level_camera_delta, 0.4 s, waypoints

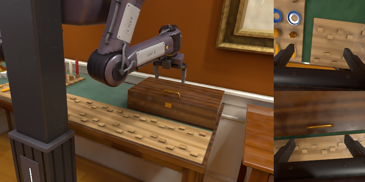R 159 287 929, 15 94 31, 89 0 -45, 110. L -417 290 1121, 2 99 15, 91 5 -42, 110. Base. Camera 495, 2 36 93, 100 -5 0

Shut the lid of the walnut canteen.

done
